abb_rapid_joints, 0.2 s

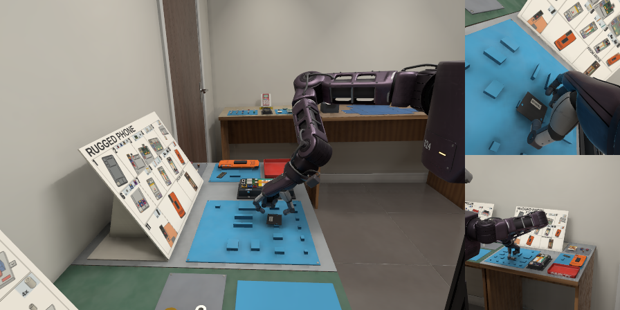R joints 93 27 -122 121 37 -73 113, 454 -39 21, 0 0 -100, 100 -1 0, 30, tips 13 10 91, 13 69 91, 5 37 62, -9 34 55, -18 33 50. Torso joints 616. Base. Camera 432 606 411, 18 -93 -32, -98 -18 -4
MoveAbsJ [93.0,27.2,-121.7,121.2,36.7,-72.6,112.6], vmax, fine, tool0;
g_MoveTo 30.5;
Set_thumb [12.6,9.9,90.7];
Set_index [12.9,69.0,91.2];
Set_middle [5.3,36.9,61.9];
Set_ring [-8.5,33.5,55.4];
Set_little [-18.2,32.7,50.0];
Set_torso [616.4];
Set_base [0.0,0.0,0.0];

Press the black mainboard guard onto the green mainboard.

MoveAbsJ [91.8,26.7,-122.0,120.4,35.6,-72.5,113.2], vmax, fine, tool0;
g_MoveTo 30.9;
Set_thumb [12.7,10.0,90.5];
Set_index [12.3,69.1,91.1];
Set_middle [5.3,36.9,62.0];
Set_ring [-8.6,33.4,55.4];
Set_little [-18.0,32.7,50.0];
Set_torso [617.4];
Set_base [-0.1,-0.1,0.0];
